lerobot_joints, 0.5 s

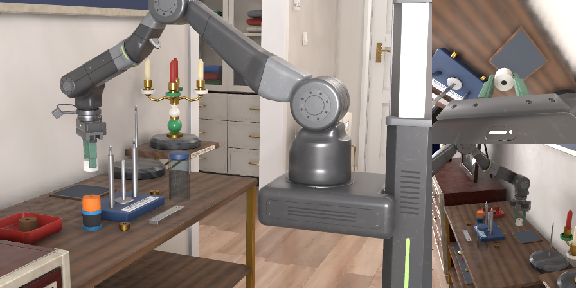R joints -2 64 52 0 63 -48, 749 -41 102, 0 0 -100, 77 -64 0, 40. Torso joints 438. Base. Camera -297 1435 476, 40 -90 -18, -91 -41 0
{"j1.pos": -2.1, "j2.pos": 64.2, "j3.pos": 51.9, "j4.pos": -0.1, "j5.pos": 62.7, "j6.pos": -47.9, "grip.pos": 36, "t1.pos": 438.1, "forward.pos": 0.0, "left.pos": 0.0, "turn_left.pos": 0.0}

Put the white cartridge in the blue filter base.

{"j1.pos": -6.8, "j2.pos": 49.2, "j3.pos": 72.0, "j4.pos": -0.2, "j5.pos": 58.0, "j6.pos": -43.1, "grip.pos": 30, "t1.pos": 438.1, "forward.pos": -0.1, "left.pos": -0.1, "turn_left.pos": 0.0}
